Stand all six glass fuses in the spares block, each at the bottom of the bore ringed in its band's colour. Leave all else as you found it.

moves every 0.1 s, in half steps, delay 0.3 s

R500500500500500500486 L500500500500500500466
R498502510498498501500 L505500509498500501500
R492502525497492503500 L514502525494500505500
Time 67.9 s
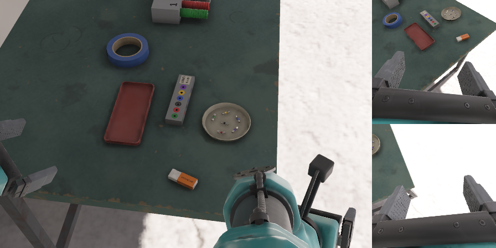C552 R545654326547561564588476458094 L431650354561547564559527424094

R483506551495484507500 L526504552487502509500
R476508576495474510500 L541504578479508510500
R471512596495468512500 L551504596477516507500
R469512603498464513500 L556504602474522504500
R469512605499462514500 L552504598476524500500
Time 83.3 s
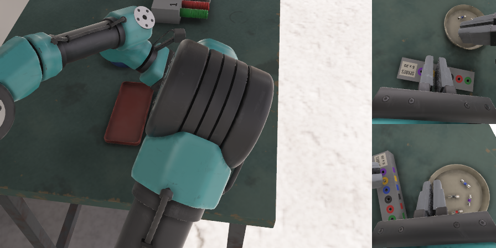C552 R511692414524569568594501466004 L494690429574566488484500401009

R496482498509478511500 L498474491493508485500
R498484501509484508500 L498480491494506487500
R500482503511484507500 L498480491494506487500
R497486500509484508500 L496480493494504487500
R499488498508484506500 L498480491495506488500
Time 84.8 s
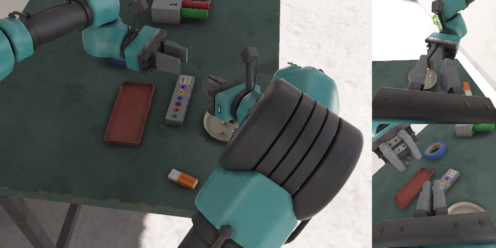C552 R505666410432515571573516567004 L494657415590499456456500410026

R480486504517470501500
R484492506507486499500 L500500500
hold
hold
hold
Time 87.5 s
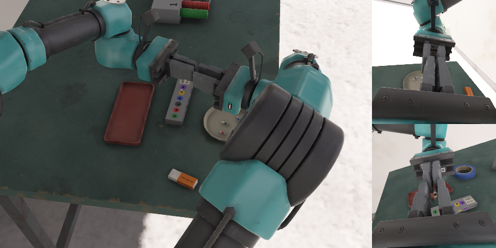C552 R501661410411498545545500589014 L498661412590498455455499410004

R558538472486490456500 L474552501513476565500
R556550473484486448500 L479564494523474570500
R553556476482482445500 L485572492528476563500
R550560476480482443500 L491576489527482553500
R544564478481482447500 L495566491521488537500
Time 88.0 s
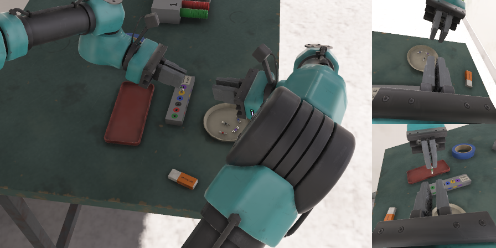C552 R514669404412530538538495592011 L491672412587541473474491404004

R536564480482482455500 L498548494513494521500
R524556488485486468500 L499530498
R512544492490492482500 L499514498500500503500
R502528496
R499512498
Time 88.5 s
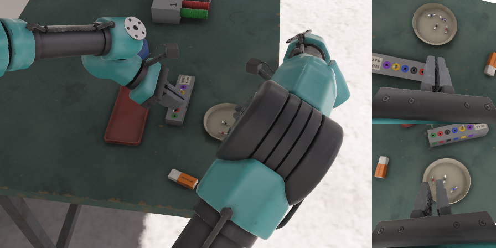C552 R524684399428567519523497597011 L490687411573567489484500401004

hold
hold
R483506504498506501500 L502506499
R465510509500512500500 L502510499
R451514510500514500500 L500512500
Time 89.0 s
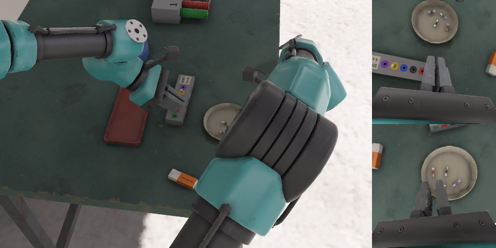C552 R525689398431570515521500598011 L490688411573568489484500401004

R448516510500512500500 L500508500
R464520507500508500500 L500508500
R480520504 L500506500
R493518501 L500506500
R497512500 L500506500
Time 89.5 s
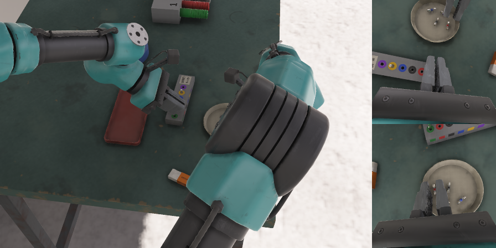C552 R515692400432570521530500595011 L490690410573568488484500401004

R500506500
hold
hold
R500502500
R500504500
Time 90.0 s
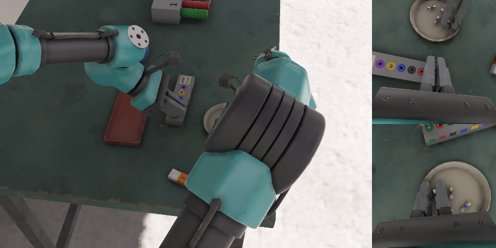C552 R513696401432570522531500595011 L490691410573568488484500401004

hold
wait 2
R500502500 L500508500
R500500500500500500489 L500514500
hold
R500500500 L500504500
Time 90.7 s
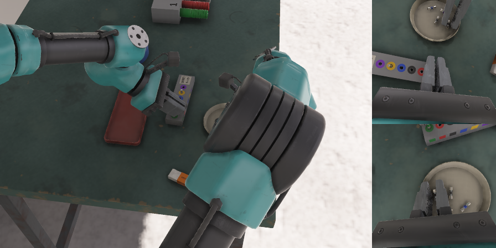C552 R513696401432570522531500595011 L490691410573568489484500401004

hold
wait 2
L500500500500500500510
L500500500500500500505
hold
hold
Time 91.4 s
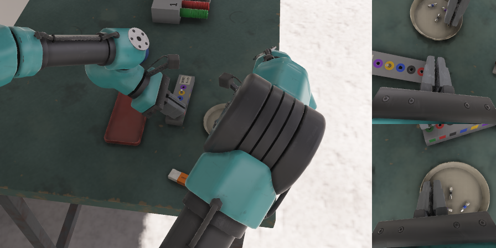C552 R513696401432570522531500595004 L490693410573568489484500401004

R500492500 L500492500
R500478500502500499500 L500478500502500499500
R497454503507502505500 L500454503498502491518
R494432508511506519500 L500432506489506481500
R488422513516512537500 L499418511480510467500
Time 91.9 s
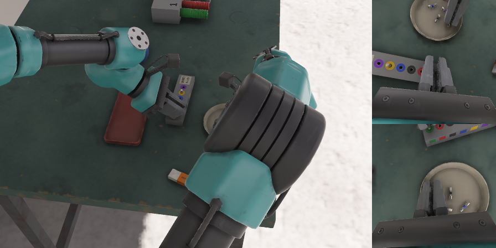C552 R513694401432570522531500595004 L490692410573568489484500401008

R483422517518514548500 L503418513476514457500
R479426521520512557500 L503422513476518450500
R476432521521512561500 L505426512479522444500
R471440522521510558500 L506432510485522442500
R470446523521508553500 L511440507490520445500
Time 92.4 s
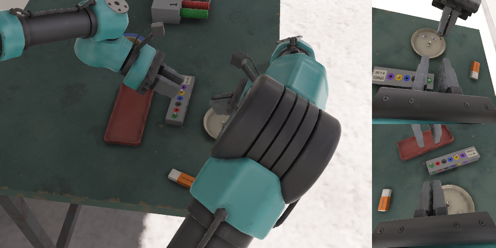C552 R510676404419546536539497592004 L490673413586544474475492403024

R471460522518504540500 L514454501496516456500
R475476516511500522500 L517472496501510473500
R481490511505498509500 L515486495502506487500
hold
R498500501 L501500502499500498500
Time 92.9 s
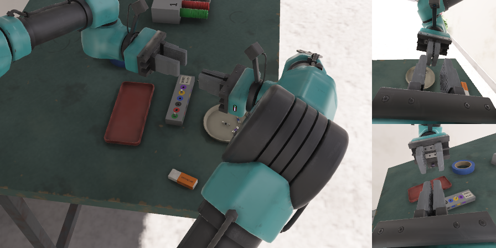C552 R502661410411499545545500589004 L493657414590500456456499410026

L500500500
hold
L505504496500500500487
L510512494
L516516491
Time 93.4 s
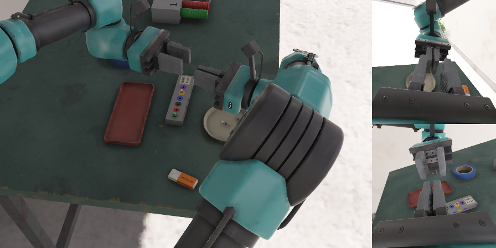C552 R501661411411498545545500589004 L494656414589498455455500411026

L518518493
L516518491
L510514494
L507506496
hold
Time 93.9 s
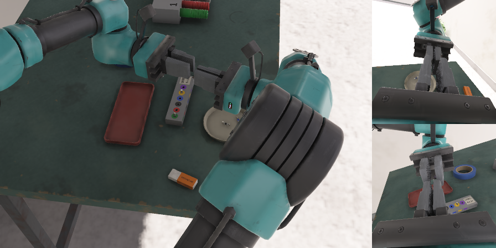C552 R501661411411498545545500589004 L498660412589498455455500411013

hold
L498500501500500500487
hold
hold
hold
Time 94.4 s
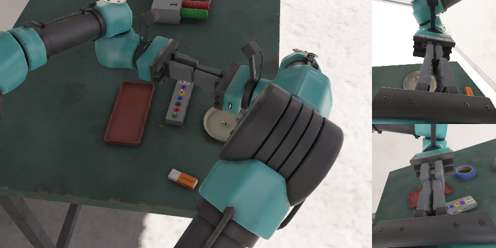C552 R501661411411498545545500589004 L499661412589498455455500411007

hold
hold
R500500500500500500512
hold
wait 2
R507502496499502498495 L494502502500498503500
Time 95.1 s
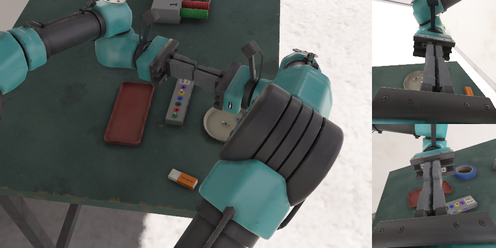C552 R501661411411498545545500589012 L499661412589498455455500411003

R519504492496502495500 L484506509499496508500
R535512486493502485500 L475518514501490526500
R553524481488500471500 L472534516506482547500
R558536479482498460500 L475550511514476562500
R561548479477498451500 L481566508523474570500
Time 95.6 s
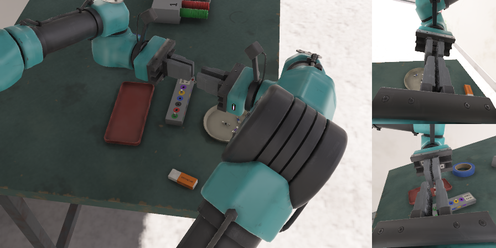C552 R504662409411501546546501589011 L497662413590502457457497410003

R557554483476498447500 L488574505527476566500
R555558484477496446500 L493576501527480553500
R548562488478496450500 L496566501521486537500
R542564490479496457500 L498550501510494521500
R527556495485496470500 L500530500502498509500
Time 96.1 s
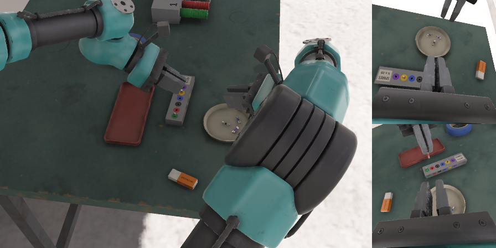C552 R519673404420544540544499590011 L491678415581556481480496402004

R513542500491498484500
R503524500495500494500
hold
R500504500
hold
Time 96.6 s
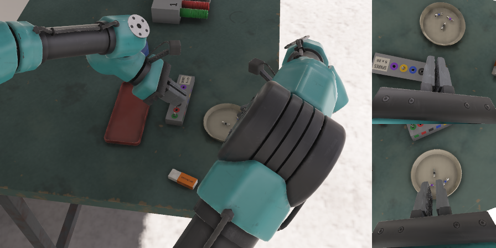C552 R527688402435570530542500591011 L491688415573568489484500401004

hold
R482506507500506500500 L500506500
R466512516500510500500 L500512500
R453516522500512500500 L500512500
R450520522500512500500 L500508500
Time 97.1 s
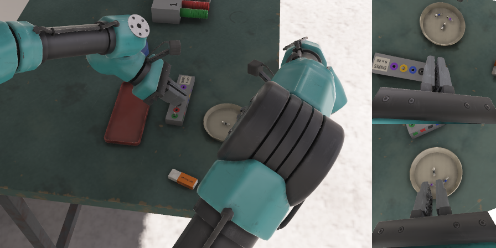C552 R526689403435570531543500590011 L491688415573568488484500401004

R463522516 L500506500
R481524508 L500506500
R494518502 L500508500
R498512501 L500508500
R500506500
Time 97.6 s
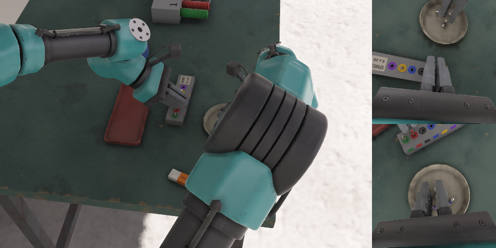C552 R516694407438570535550500587011 L491690415573568488484500401004

hold
hold
L500508500
R500500500500500500490 L500514500
hold
L500504500
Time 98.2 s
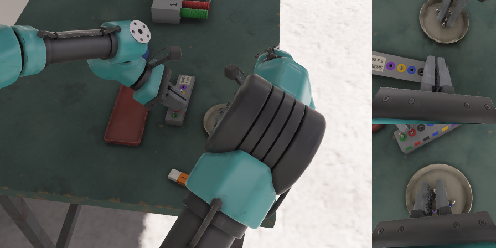C552 R516696408438570535550500587011 L491692415573568488484500401004

hold
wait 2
L500504500500500500510
L500504500500500500505
hold
hold
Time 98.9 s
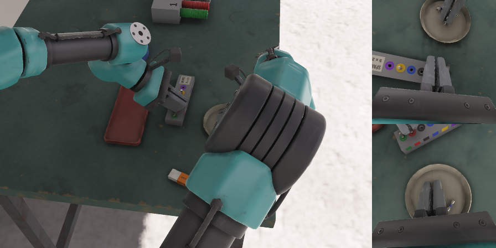C552 R516696408438570535550500587004 L491693415573567488484500401005

R500492500502500499500 L500492500
R500478500 L500476500502500499500
R496454501505500506500 L500454500498502491500
R490432501511500519500 L500432500490506479500
R483422502517500535500 L498418504483510467518
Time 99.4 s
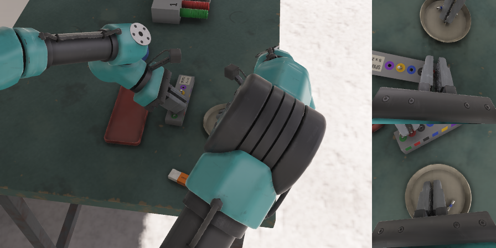C552 R516694408438570536550499587004 L491692415573567488484500401007

R477422501522498547500 L500418503476516457500
R473426505526498554500 L500422503476520450500
R470430505528498558500 L501426502479522444500
R466438506528496558500 L503430500483522441500
R467446507527496550500 L507438496489520444500
